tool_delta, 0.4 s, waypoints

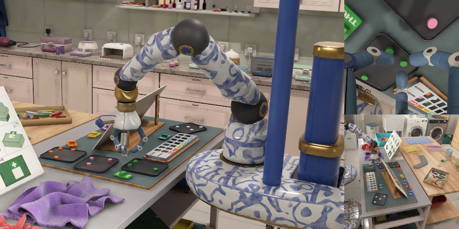R -124 554 1527, 3 100 3, 13 -4 99, 24, tips 0 -20 133, 18 10 133, -17 10 133. Base. Camera 608, 1 26 96, 100 -4 0

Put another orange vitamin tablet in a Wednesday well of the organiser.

R588463495498499534501t500500500i500500500m500500500 B500500500
